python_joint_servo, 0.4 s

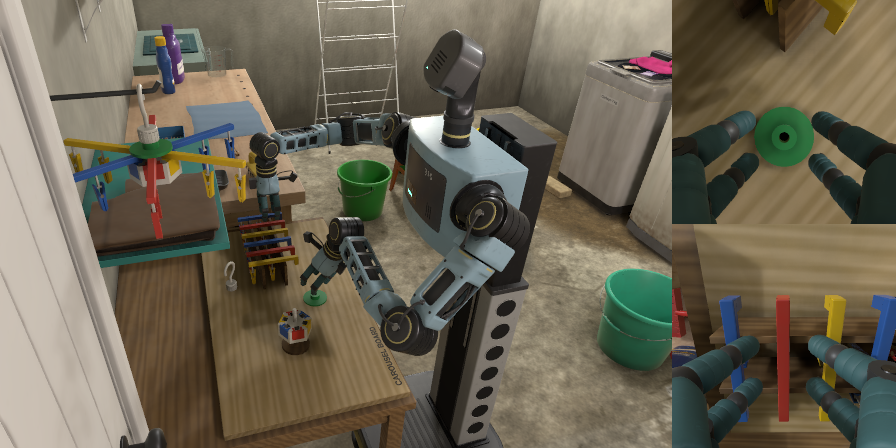R joints 20 70 -21 106 72 -95 -68, 424 -401 917, 0 0 -100, -1 100 0, 35, tips 19 -25 131, 19 26 131, -19 25 131, -19 -25 131. L joints 38 11 -75 111 -152 85 -57, 351 -107 863, 27 -33 -90, -78 -63 0, 40, tips 19 28 131, 19 -28 132, -19 -28 132, -19 28 132. Torso joints 721. Base. Camera 612 944 1750, -24 -80 -54, -96 28 1
right.servo_j([0.350, 1.219, -0.371, 1.849, 1.255, -1.658, -1.189])
right.gripper.move(0.035)
right.move_thumb(0.019, -0.025, 0.131)
right.move_index(0.019, 0.026, 0.131)
right.move_middle(-0.019, 0.025, 0.131)
right.move_ring(-0.019, -0.025, 0.131)
left.servo_j([0.667, 0.196, -1.314, 1.929, -2.662, 1.484, -1.001])
left.gripper.move(0.040)
left.move_thumb(0.019, 0.028, 0.131)
left.move_index(0.019, -0.028, 0.132)
left.move_middle(-0.019, -0.028, 0.132)
left.move_ring(-0.019, 0.028, 0.132)
torso.move(0.721)
base.move(0.000, 0.000, 0.000)

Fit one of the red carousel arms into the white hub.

right.move_thumb(0.019, -0.026, 0.131)
right.move_middle(-0.019, 0.026, 0.131)
right.move_ring(-0.019, -0.026, 0.131)
left.servo_j([0.666, 0.193, -1.318, 1.916, -2.665, 1.473, -1.003])
left.gripper.move(0.033)
left.move_thumb(0.019, 0.025, 0.131)
left.move_index(0.019, -0.025, 0.131)
left.move_middle(-0.019, -0.025, 0.131)
left.move_ring(-0.019, 0.025, 0.131)
